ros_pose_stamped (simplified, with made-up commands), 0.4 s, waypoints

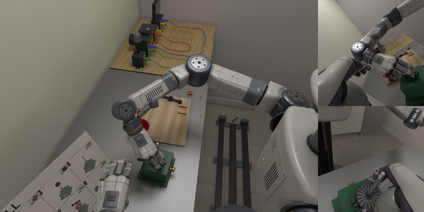R 488 -23 100, -28 -18 -94, -58 82 2, 44, tips 15 15 124, 24 75 125, 7 73 125, -10 43 56, -22 42 51. L 538 149 204, 10 -57 -82, -15 81 -57, 96, tips 15 12 123, 21 -106 124, 4 -106 125, -13 -107 122, -28 -104 102. Base. Camera 375 408 835, 17 -67 -72, -97 -24 0
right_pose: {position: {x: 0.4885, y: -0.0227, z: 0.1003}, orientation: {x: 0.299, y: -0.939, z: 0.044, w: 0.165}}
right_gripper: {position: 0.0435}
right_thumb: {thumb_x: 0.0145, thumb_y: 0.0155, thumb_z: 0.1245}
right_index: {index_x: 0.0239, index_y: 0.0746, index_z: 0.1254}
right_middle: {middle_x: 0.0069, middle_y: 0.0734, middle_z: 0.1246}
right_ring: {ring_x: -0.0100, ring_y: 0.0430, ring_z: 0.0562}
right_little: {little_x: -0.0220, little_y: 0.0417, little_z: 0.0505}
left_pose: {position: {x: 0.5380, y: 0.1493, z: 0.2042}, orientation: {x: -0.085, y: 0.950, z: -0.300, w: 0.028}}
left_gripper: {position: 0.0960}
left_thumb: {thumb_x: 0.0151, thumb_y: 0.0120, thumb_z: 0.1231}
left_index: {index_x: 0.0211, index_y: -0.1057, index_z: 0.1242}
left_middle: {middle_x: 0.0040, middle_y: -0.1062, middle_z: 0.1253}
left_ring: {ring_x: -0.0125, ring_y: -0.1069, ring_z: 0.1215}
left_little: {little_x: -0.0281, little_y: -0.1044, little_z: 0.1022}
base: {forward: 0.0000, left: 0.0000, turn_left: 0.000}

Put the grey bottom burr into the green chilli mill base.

right_pose: {position: {x: 0.4922, y: -0.0198, z: 0.1020}, orientation: {x: 0.298, y: -0.939, z: 0.047, w: 0.166}}
right_gripper: {position: 0.0578}
right_thumb: {thumb_x: 0.0142, thumb_y: 0.0066, thumb_z: 0.1247}
right_index: {index_x: 0.0241, index_y: 0.0841, index_z: 0.1255}
right_middle: {middle_x: 0.0071, middle_y: 0.0842, middle_z: 0.1253}
right_ring: {ring_x: -0.0100, ring_y: 0.0421, ring_z: 0.0576}
right_little: {little_x: -0.0218, little_y: 0.0412, little_z: 0.0525}
left_pose: {position: {x: 0.5381, y: 0.1496, z: 0.2043}, orientation: {x: -0.085, y: 0.950, z: -0.300, w: 0.027}}
base: {forward: 0.0000, left: -0.0006, turn_left: 0.000}
